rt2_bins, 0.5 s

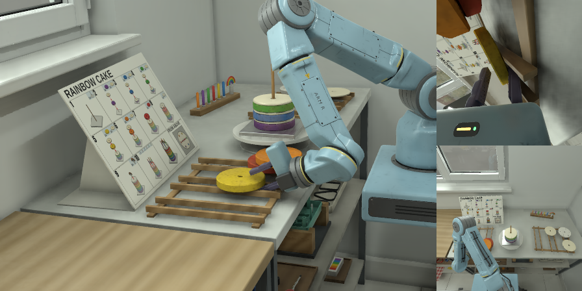R 389 282 20, 89 -8 -44, -44 6 -90, 33. Base. Camera -19 1576 570, 35 -88 -31, -94 -35 -5

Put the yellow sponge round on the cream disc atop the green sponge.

0 132 128 142 117 88 130 139 128 128 128
